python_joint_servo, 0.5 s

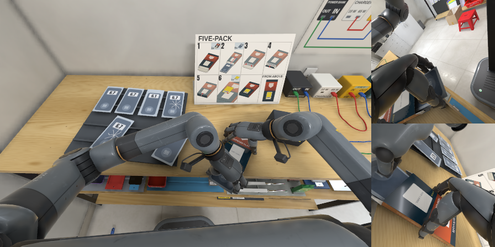R joints -17 55 6 124 -106 65 142, 393 -232 26, 6 -4 -100, 60 80 0, 96, tips 17 -14 122, 29 102 125, 6 100 125, -17 99 121. L joints 43 20 -61 103 -105 74 131, 267 -141 16, 1 -1 -100, 56 83 0, 83, tips 16 3 124, 28 -96 125, 6 -98 124, -14 -43 56. Torso joints 637. Base. Head -4 53. Camera 124 -5 533, 60 -4 -80, -7 -100 0
right.servo_j([-0.298, 0.968, 0.108, 2.165, -1.842, 1.138, 2.482])
right.gripper.move(0.096)
right.move_thumb(0.017, -0.014, 0.122)
right.move_index(0.029, 0.102, 0.125)
right.move_middle(0.006, 0.100, 0.125)
right.move_ring(-0.017, 0.099, 0.121)
left.servo_j([0.757, 0.355, -1.061, 1.797, -1.828, 1.298, 2.288])
left.gripper.move(0.083)
left.move_thumb(0.016, 0.003, 0.124)
left.move_index(0.028, -0.096, 0.125)
left.move_middle(0.006, -0.098, 0.124)
left.move_ring(-0.014, -0.043, 0.056)
torso.move(0.637)
base.move(0.000, 0.000, 0.000)
head.move(-0.073, 0.921)

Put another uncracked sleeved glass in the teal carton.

right.servo_j([-0.297, 0.966, 0.103, 2.159, -1.845, 1.137, 2.478])
right.gripper.move(0.083)
right.move_thumb(0.018, 0.000, 0.125)
right.move_index(0.030, 0.097, 0.125)
right.move_middle(0.005, 0.099, 0.125)
right.move_ring(-0.019, 0.097, 0.121)
left.servo_j([0.790, 0.305, -1.054, 1.700, -1.811, 1.302, 2.262])
left.gripper.move(0.068)
left.move_thumb(0.017, -0.010, 0.126)
left.move_index(0.028, -0.090, 0.126)
left.move_middle(0.006, -0.091, 0.125)
